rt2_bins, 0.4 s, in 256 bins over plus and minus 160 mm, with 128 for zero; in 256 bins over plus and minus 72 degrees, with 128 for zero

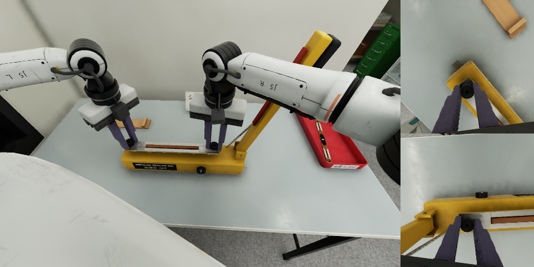R 440 156 109, 0 0 -100, -25 97 0, 24. L 325 391 108, 0 0 -100, 100 -10 0, 24. Base. Head 29 48. Camera 138 38 522, 58 32 -75, 48 -88 0

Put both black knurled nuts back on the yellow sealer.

0 127 128 128 128 128 45 255 128 128 128 129 128 45 255 128 128 128 128 128
